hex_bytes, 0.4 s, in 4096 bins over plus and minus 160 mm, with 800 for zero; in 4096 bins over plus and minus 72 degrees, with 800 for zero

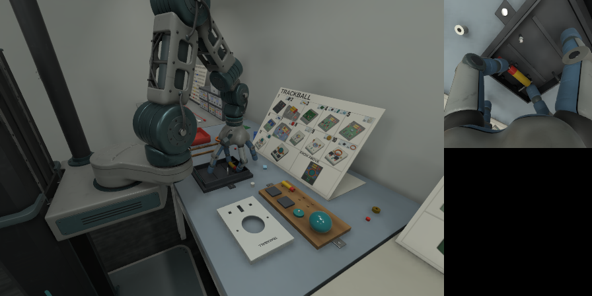R 36 391 651, -1 100 0, -46 0 89, 53, tips 0 -35 157, 98 0 156, 0 37 158, -97 0 156. Base. Camera 1224, -1 45 90, 100 2 0

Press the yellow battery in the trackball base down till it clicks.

7F77FF736800800800AB48008008008E580078180080080074180079B800800800
